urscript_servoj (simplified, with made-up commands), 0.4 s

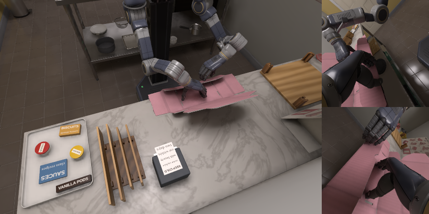R joints -4 52 -4 72 40 -103 -70, 563 -41 835, 19 1 -98, 0 100 1, 96, tips 15 -8 123, 20 103 125, 3 103 125, -12 102 122, -28 102 104. L joints 35 50 -47 96 77 -98 -52, 455 99 843, 11 -8 -99, 2 100 -7, 51, tips 15 -14 124, 21 -80 126, 4 -80 126, -10 -80 121, -28 -83 109. Torso joints 440. Base. Camera 1029 -406 1567, -52 20 -83, 33 94 3
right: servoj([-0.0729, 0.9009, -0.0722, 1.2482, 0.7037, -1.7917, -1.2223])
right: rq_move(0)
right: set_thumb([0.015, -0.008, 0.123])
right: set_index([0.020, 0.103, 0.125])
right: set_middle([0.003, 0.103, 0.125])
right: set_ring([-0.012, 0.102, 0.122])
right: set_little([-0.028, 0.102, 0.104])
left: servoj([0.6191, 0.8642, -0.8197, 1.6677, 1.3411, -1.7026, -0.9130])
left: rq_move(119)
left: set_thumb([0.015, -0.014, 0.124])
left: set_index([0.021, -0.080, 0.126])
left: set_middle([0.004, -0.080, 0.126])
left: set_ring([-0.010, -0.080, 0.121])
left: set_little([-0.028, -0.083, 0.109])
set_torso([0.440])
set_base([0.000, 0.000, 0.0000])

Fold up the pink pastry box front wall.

right: servoj([-0.0738, 0.8870, -0.0799, 1.2265, 0.6942, -1.7802, -1.2354])
right: rq_move(39)
right: set_thumb([0.019, -0.004, 0.124])
right: set_index([0.022, 0.100, 0.126])
right: set_middle([0.006, 0.104, 0.125])
right: set_ring([-0.012, 0.103, 0.122])
right: set_little([-0.028, 0.101, 0.104])
left: servoj([0.6111, 0.8719, -0.8205, 1.6426, 1.3278, -1.6931, -0.9116])
left: rq_move(117)
left: set_thumb([0.015, -0.013, 0.124])
left: set_ring([-0.013, -0.082, 0.122])
left: set_little([-0.032, -0.084, 0.109])
set_torso([0.439])
set_base([0.000, 0.000, 0.0001])
